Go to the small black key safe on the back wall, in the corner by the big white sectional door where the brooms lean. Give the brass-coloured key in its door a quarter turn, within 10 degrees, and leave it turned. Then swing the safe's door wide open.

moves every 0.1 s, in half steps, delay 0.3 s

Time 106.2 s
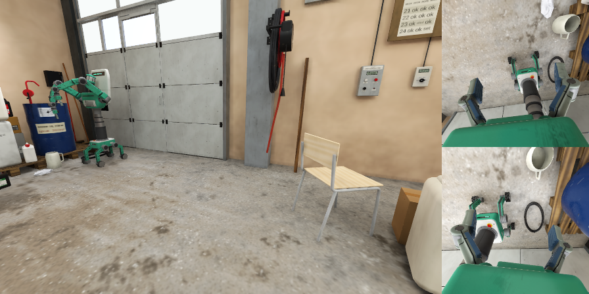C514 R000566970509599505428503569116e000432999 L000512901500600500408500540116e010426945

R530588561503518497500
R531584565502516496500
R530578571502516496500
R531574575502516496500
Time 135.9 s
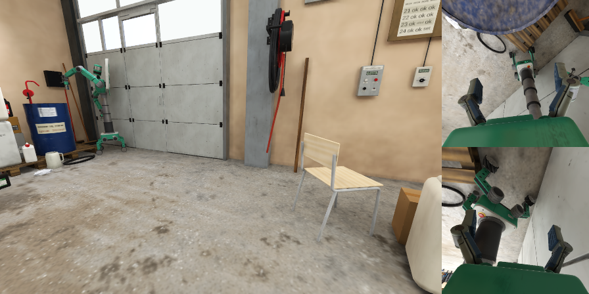C514 R000601999524596485553500585116e000473999 L000446999500600500453500588116e000361999

B529456529
B532452533
B532452533
B529457529
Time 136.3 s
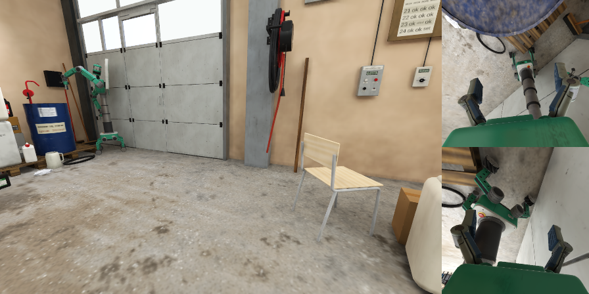C514 R000600999524596486550500586116e000473999 L000446999499600501450499587116e000361999

B523467523
B515480515
hold
hold
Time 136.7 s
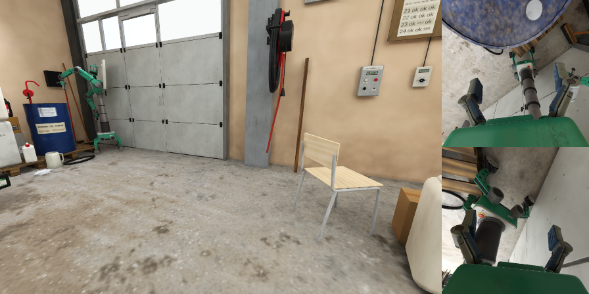C514 R000601999526596487542500591116e000473999 L000446999501600500443501582116e000361999

hold
hold
hold
hold
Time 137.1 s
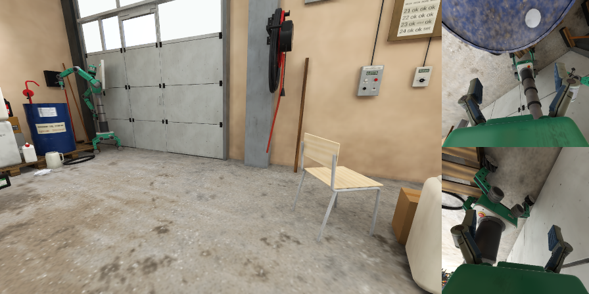C514 R000601999527596488540500592116e000473999 L000446999501600500440500580116e000360999

hold
hold
hold
hold
